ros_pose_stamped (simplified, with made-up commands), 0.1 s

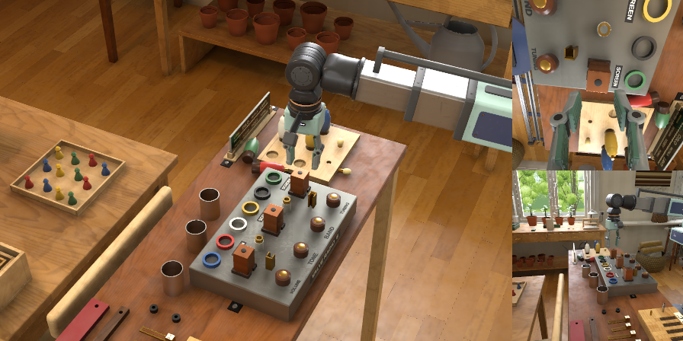R 651 118 128, 0 1 -100, 99 16 0, 42. Base. Camera 132 1300 1204, 36 -67 -65, -89 -46 -1
pose: {position: {x: 0.6510, y: 0.1180, z: 0.1278}, orientation: {x: -0.647, y: -0.762, z: -0.001, w: 0.002}}
gripper: {position: 0.0417}
base: {forward: 0.0000, left: 0.0000, turn_left: 0.000}

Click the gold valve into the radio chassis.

pose: {position: {x: 0.6694, y: 0.0577, z: 0.1277}, orientation: {x: -0.727, y: -0.687, z: 0.000, w: 0.001}}
